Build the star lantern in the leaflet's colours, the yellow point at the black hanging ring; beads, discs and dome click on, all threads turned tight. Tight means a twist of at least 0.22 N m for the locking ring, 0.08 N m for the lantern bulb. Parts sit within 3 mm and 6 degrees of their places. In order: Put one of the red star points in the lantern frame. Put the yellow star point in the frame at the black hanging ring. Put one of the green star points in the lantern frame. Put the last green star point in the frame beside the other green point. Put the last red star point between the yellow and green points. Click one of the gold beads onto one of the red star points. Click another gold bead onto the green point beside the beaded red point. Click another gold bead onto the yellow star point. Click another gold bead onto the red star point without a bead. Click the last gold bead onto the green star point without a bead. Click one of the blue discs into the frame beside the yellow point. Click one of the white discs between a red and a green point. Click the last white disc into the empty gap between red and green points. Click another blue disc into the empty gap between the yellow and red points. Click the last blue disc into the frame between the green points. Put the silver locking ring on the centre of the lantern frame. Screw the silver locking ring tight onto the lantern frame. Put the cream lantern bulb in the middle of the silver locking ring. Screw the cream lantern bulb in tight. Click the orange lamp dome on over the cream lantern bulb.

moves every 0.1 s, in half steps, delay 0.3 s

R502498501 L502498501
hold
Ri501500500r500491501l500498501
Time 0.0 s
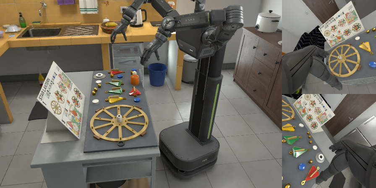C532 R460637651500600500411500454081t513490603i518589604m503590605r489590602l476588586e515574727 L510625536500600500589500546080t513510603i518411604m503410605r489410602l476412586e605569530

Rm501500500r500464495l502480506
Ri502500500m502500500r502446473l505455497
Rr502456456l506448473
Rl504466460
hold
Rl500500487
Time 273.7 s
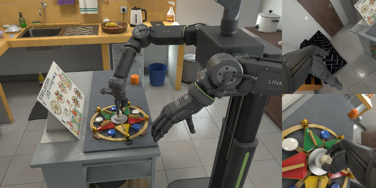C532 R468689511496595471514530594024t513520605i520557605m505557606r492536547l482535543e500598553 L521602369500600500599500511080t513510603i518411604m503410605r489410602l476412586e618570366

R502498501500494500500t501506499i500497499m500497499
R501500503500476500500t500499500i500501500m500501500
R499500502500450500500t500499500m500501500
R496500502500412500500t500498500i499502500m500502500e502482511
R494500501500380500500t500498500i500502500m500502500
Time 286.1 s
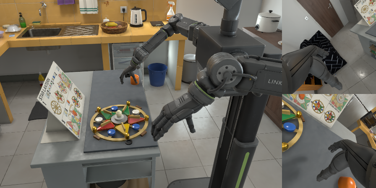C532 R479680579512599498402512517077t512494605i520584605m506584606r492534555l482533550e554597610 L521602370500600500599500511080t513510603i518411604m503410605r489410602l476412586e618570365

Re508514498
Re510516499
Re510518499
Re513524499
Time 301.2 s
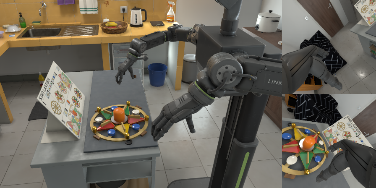C532 R477658544500600500419500441081t512493604i520586605m505586605r492534555l482533550e551611608 L521602370500600500599500511080t513510603i518411604m503410605r489410602l476412586e618570365

hold
R502500501
hold
hold
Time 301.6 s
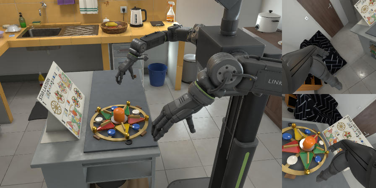C532 R477658544500600500419500441081t512493604i520586605m505586605r492534555l482533550e551611608 L521602370500600500599500511080t513510603i518411604m503410605r489410602l476412586e618570365

hold
hold
hold
hold
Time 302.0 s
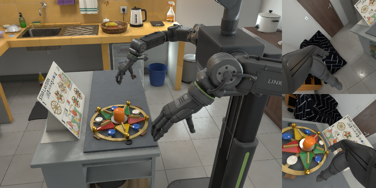C532 R477658544500600500419500441081t512493604i520586605m505586605r492534555l482533550e551611608 L521602370500600500599500511080t513510603i518411604m503410605r489410602l476412586e618570365

done
